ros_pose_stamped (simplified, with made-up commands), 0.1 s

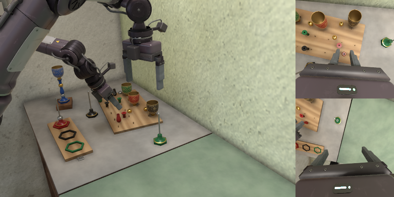R 527 -265 1111, 0 0 -100, 0 -100 0, 110. L 643 3 912, 48 -18 -86, -36 -93 0, 32. Base. Camera -41 -788 1406, 68 61 -42, 65 -76 -6
right_pose: {position: {x: 0.5272, y: -0.2649, z: 1.1106}, orientation: {x: -1.000, y: 0.000, z: 0.001, w: 0.000}}
right_gripper: {position: 0.1100}
left_pose: {position: {x: 0.6432, y: 0.0033, z: 0.9122}, orientation: {x: 0.948, y: -0.177, z: 0.261, w: 0.047}}
left_gripper: {position: 0.0320}
base: {forward: 0.0000, left: 0.0000, turn_left: 0.000}

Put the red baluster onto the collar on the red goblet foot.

right_pose: {position: {x: 0.5268, y: -0.2643, z: 1.1110}, orientation: {x: -1.000, y: 0.000, z: 0.001, w: 0.000}}
left_pose: {position: {x: 0.6446, y: 0.0035, z: 0.9088}, orientation: {x: 0.947, y: -0.178, z: 0.264, w: 0.048}}
base: {forward: 0.0000, left: 0.0002, turn_left: 0.000}
